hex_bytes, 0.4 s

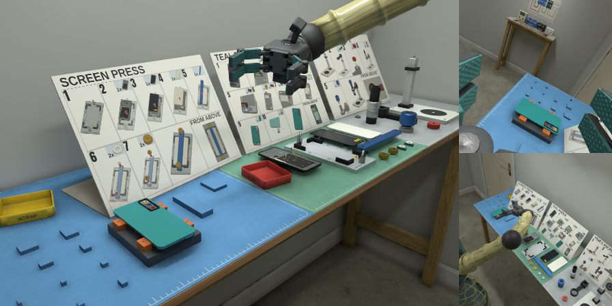R 56 139 742, -52 17 -83, -85 -9 52, 112. Base. Camera 1262, 0 37 93, 100 0 0

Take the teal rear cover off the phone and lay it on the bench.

7FC8017FA80080080000285B80184B
